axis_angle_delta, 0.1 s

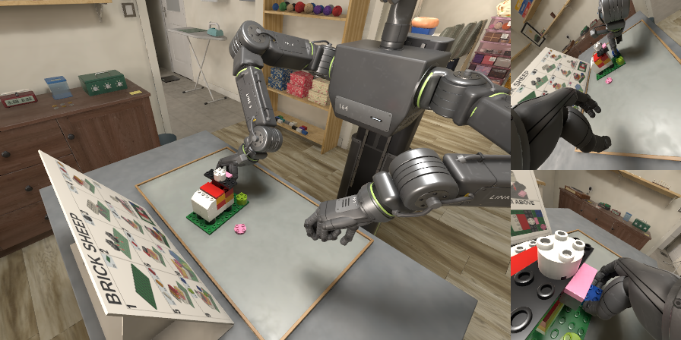R 553 -145 45, 30 5 -95, 21 -98 1, 26, tips 13 20 104, 19 58 105, 6 59 105, -8 35 48, -18 34 43. L 541 216 138, 0 0 -100, -54 84 0, 40, tips 12 -12 104, 20 -65 105, 5 -66 105, -8 -33 55, -18 -32 50. Base. Camera 864 376 535, -52 -62 -59, -77 63 1

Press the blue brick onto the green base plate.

right position: -0.1 0.3 -0.2; rotation: 0.59 0.56 -0.58 0.1; gripper: 1.1; thumb: 0.3 3.0 -1.2; index: -0.2 -1.7 -0.5; middle: -0.1 -1.6 -0.6; ring: 0.0 0.0 0.0; little: 0.0 0.1 -0.1
left position: 0.0 0.0 0.0; gripper: 4.1; thumb: 0.0 0.0 0.0; index: 0.0 0.0 0.0; middle: 0.0 0.0 0.0; ring: 0.0 0.0 0.0; little: 0.0 0.0 0.0
base: 0.0 0.0 0.0
